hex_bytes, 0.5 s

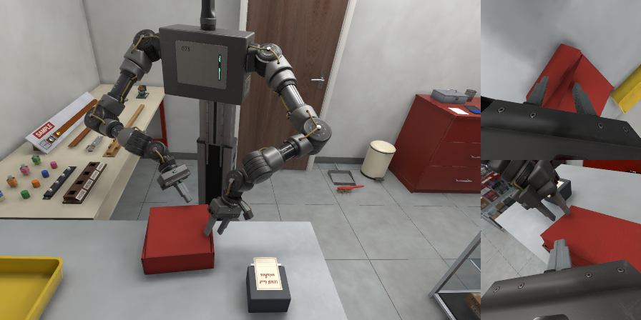R -145 644 722, 60 59 -54, -66 -1 -75, 0. L -42 702 628, -37 90 -24, -74 -44 -50, 48. Base. Camera 809, 4 54 84, 100 -7 0

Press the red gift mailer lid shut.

6FC8D49678377E77F5FF997C7B065373D81E6AE917800800800
